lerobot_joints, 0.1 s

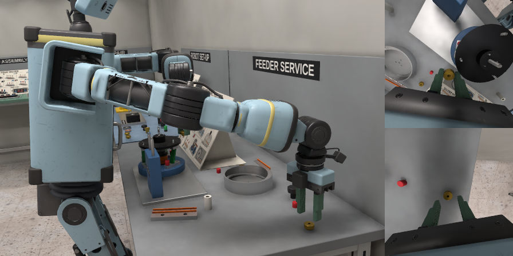R joints 83 51 -93 51 -88 73 -16, 522 -522 50, -1 0 -100, 27 -96 0, 41. L joints 97 8 -94 107 88 -86 126, 320 -38 172, 1 0 -100, -44 90 0, 25. Torso joints 516. Base. Camera 57 -1256 494, 23 94 -24, 97 -25 -6
{"right_j1.pos": 83.2, "right_j2.pos": 51.1, "right_j3.pos": -93.4, "right_j4.pos": 51.3, "right_j5.pos": -88.2, "right_j6.pos": 73.3, "right_j7.pos": -15.5, "right_grip.pos": 37, "left_j1.pos": 97.4, "left_j2.pos": 8.1, "left_j3.pos": -94.4, "left_j4.pos": 107.4, "left_j5.pos": 88.0, "left_j6.pos": -85.9, "left_j7.pos": 125.6, "left_grip.pos": 23, "t1.pos": 516.1, "forward.pos": 0.0, "left.pos": 0.0, "turn_left.pos": 0.0}

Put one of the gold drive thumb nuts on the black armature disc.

{"right_j1.pos": 83.4, "right_j2.pos": 51.3, "right_j3.pos": -93.4, "right_j4.pos": 51.6, "right_j5.pos": -88.2, "right_j6.pos": 73.3, "right_j7.pos": -15.4, "right_grip.pos": 37, "left_j1.pos": 99.0, "left_j2.pos": 8.3, "left_j3.pos": -93.0, "left_j4.pos": 112.8, "left_j5.pos": 90.0, "left_j6.pos": -87.3, "left_j7.pos": 134.1, "left_grip.pos": 1, "t1.pos": 515.2, "forward.pos": 0.0, "left.pos": 0.0, "turn_left.pos": 0.0}
